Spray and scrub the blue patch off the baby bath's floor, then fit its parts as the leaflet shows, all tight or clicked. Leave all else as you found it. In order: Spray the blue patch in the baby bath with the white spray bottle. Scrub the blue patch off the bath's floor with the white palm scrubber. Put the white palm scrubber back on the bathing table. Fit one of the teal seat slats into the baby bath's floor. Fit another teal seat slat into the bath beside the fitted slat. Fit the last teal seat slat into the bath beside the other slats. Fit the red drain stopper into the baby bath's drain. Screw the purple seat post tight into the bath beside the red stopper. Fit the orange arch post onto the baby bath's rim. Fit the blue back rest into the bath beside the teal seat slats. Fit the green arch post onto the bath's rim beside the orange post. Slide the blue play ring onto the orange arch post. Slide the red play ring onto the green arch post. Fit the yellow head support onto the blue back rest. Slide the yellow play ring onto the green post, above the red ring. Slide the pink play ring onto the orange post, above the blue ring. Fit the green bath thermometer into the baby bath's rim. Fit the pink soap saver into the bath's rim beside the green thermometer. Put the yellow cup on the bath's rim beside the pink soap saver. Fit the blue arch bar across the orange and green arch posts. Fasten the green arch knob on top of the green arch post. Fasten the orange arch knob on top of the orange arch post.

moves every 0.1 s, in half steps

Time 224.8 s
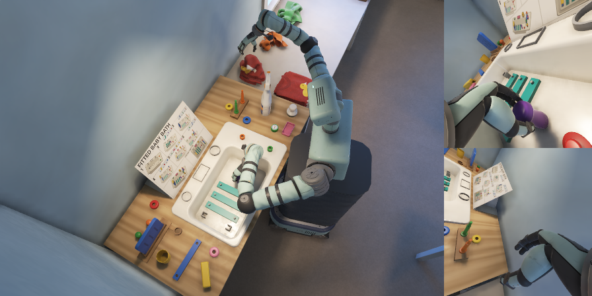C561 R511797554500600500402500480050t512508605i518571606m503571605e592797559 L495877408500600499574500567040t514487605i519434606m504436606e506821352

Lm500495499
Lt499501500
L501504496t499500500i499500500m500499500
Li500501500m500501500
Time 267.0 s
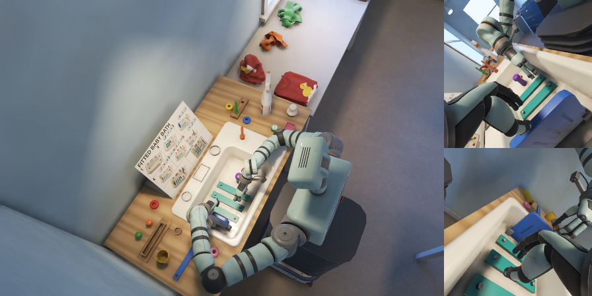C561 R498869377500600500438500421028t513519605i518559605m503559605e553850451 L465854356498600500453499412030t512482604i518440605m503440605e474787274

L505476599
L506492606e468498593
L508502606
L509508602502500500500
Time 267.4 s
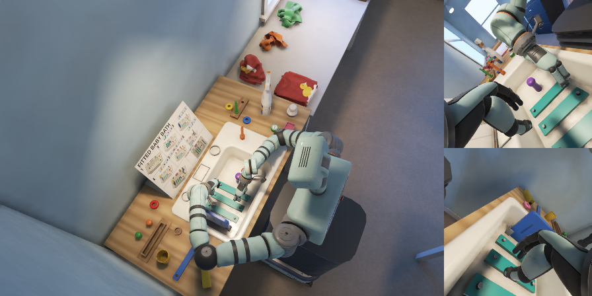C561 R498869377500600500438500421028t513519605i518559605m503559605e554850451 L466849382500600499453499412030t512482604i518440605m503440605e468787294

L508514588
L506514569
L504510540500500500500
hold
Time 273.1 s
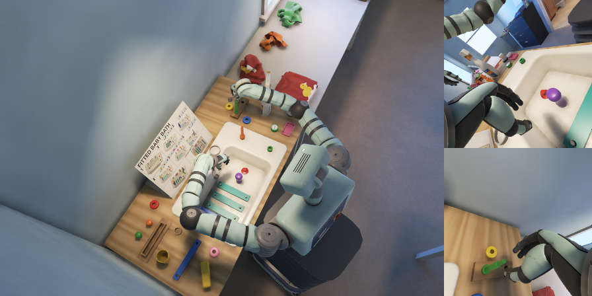C561 R493827502500600499463501593031t512518605i518561605m503561605e571804461 L476852412500600500431500427030t512482604i518440605m503440605e451790327

R499526524
R499508504
R501502496502500500500
hold
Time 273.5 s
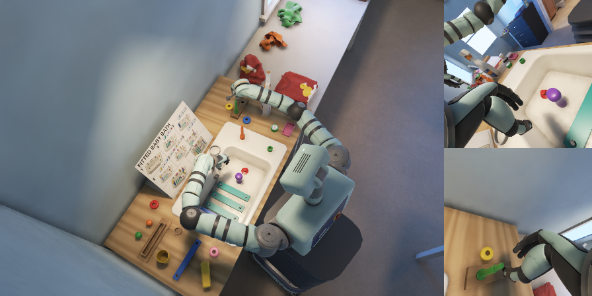C561 R493832508500600500471500596031t512518605i518561605m503561605e569805460 L476852412500600500431500427030t512482604i518440605m503440605e451790327

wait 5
R503500497
hold
hold
R503520497
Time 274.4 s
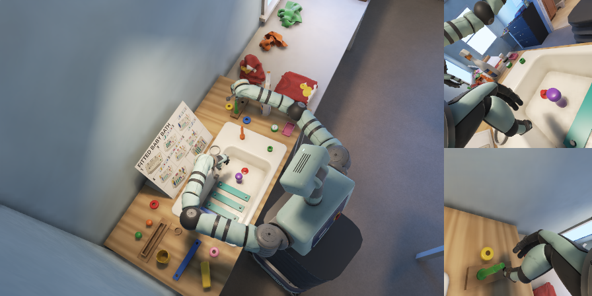C561 R493832507500600500471500596031t512518605i518561605m503561605e569805460 L476852412500600500431500427030t512482604i518440605m503440605e451790327

R503542497
R503554497
R503560497
R503562497
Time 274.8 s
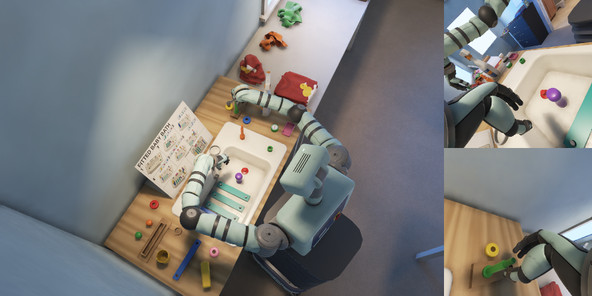C561 R493843507500600500471500596031t512518605i518561605m503561605e570811460 L476852412500600500431500427030t512482604i518440605m503440605e451790327

R503558497t500505500i500497500m500497500
R503550497t500507500i500495500m500495500
R503540497500502500500
R502522498t500506500i500495500m500495500
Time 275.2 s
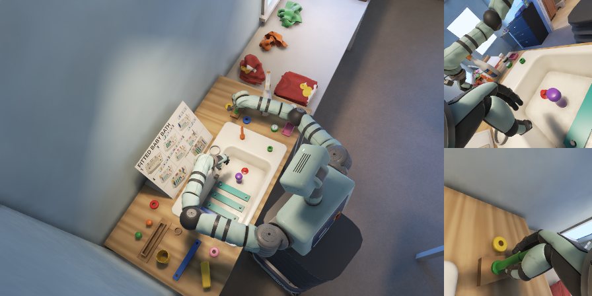C561 R493854507500600500471500596021t513523605i518557605m503557605e571816459 L476852412500600500431500427030t512482604i518440605m503440605e451790327

Rt500506500i500495500m500495500
R503500497t500506500i500495500m500495500
Rt500506500i500495500m500495500
Rt500503500m500495500
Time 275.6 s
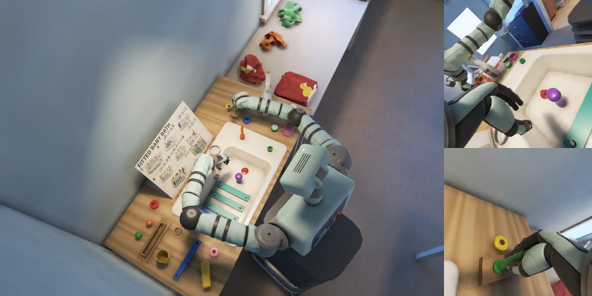C561 R493855507500600500472500596011t512529605i518553606m503552605e571816459 L476852412500600500431500427030t512482604i518440605m503440605e451790327

Rt500501499i499499500m500495500
hold
Rt501509497i499495498m501499499
Rt501512497i500493498
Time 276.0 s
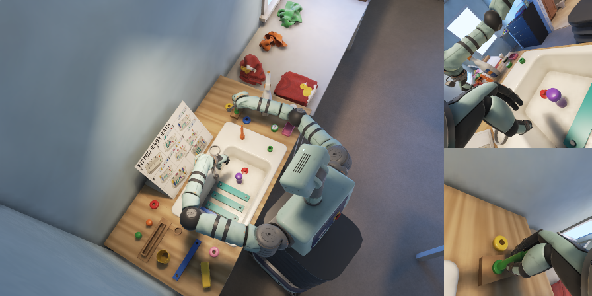C561 R493855507500600500472500596010t513528605i517552606m503548606e571816459 L476852412500600500431500427030t512482604i518440605m503440605e451790327

Rt501511498i500494499
Rt500509498
Ri499494498m500497499
R502498498i499493498
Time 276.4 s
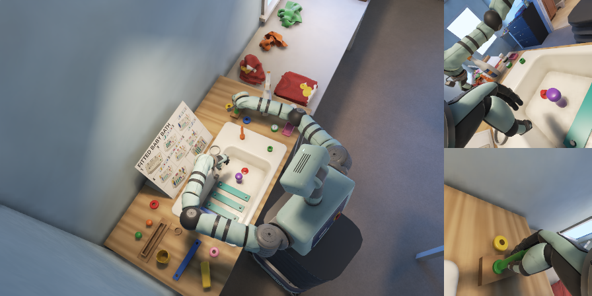C561 R493854507500600500472500596009t512530605i518553606m504550606e571816459 L476852412500600500431500427030t512482604i518440605m503440605e451790327

R502486498
R502472498i500493498
R503464497
R503462497
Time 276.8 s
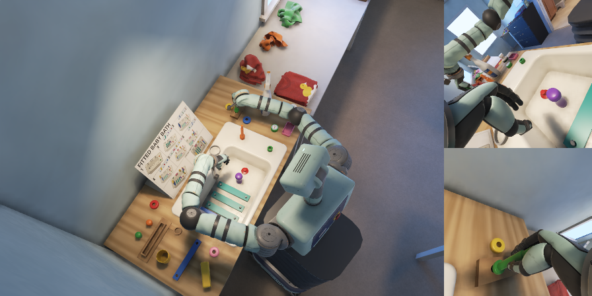C561 R493849507500600500472500596008t512530605i518552606m503550606e571814459 L476852412500600500431500427030t512482604i518440605m503440605e451790327

R506454493500496500500
R509446488500490500500
R518444475500480500500e529478516
R527446461500470500500t502509497
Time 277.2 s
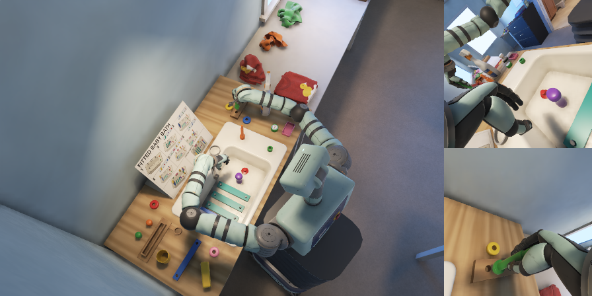C561 R495838504500600500464500593008t512530605i518552606m503550606e575810462 L476852412500600500431500427030t512482604i518440605m503440605e451790327

R532448456500466500500t502510497i499492497
R532448456500466500500m500497498
R532454454498466500500
R530458453498466500500
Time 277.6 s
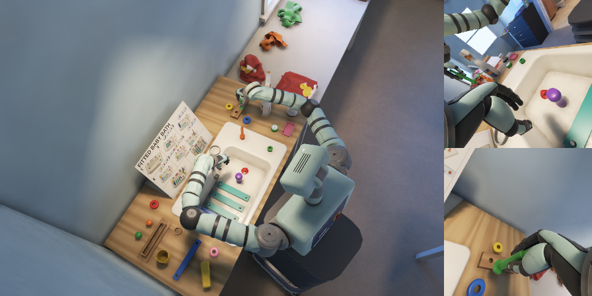C561 R502826495500600501441499581008t512530605i518552606m503550605e586808466 L476852412500600500431500427030t512482604i518440605m503440605e451790327

R533464450498464500500
R536472448498464500500
R536480444498466500500
R539486443498466500500
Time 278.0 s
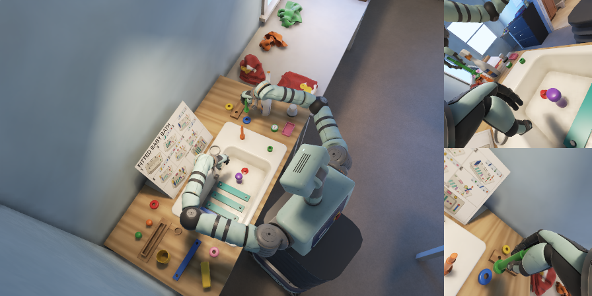C561 R509820483499600501422499562008t512530605i518552606m503549605e596806468 L476852412500600500431500427030t512482604i518440605m503440605e451790327

R539494441498464498500
R540502439498464498500
R539510441498464500500
R538518445498464500500
